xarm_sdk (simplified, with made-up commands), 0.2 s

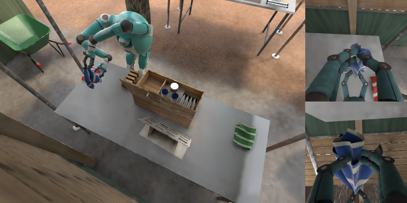R 612 -62 199, 99 -1 -12, 1 100 0, 21, tips 0 -20 145, 12 18 146, -12 19 146. L 646 -62 360, 76 -2 -65, -3 -100 0, 0, tips 0 13 145, 12 -2 146, -12 -3 146. Base. Camera 1235 861 1382, -43 -23 -87, -42 91 -3
right.set_servo_cartesian([612.4, -62.5, 198.5, 179.1, 83.0, 178.6])
right.set_gripper_position(142)
right.move_thumb(0.0, -19.6, 144.6)
right.move_index(11.5, 18.4, 146.0)
right.move_middle(-11.5, 18.7, 146.1)
left.set_servo_cartesian([645.6, -62.1, 360.3, -179.9, -49.6, -1.5])
left.set_gripper_position(0)
left.move_thumb(0.0, 13.3, 145.5)
left.move_index(11.5, -2.0, 146.0)
left.move_middle(-11.5, -3.1, 146.4)
base.move(0.0, 0.0, 0.0)

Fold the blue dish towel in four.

right.set_servo_cartesian([602.4, -61.5, 199.2, 179.2, 83.4, 178.7])
right.set_gripper_position(152)
right.move_thumb(0.0, -20.6, 145.6)
right.move_index(11.5, 18.2, 146.0)
right.move_middle(-11.5, 19.5, 146.1)
left.set_servo_cartesian([652.5, -59.4, 384.8, -180.0, -48.1, -1.5])
left.move_thumb(0.0, -3.0, 138.0)
left.move_index(11.5, 9.4, 140.5)
left.move_middle(-11.5, 9.3, 140.1)
base.move(0.0, 0.1, 0.0)
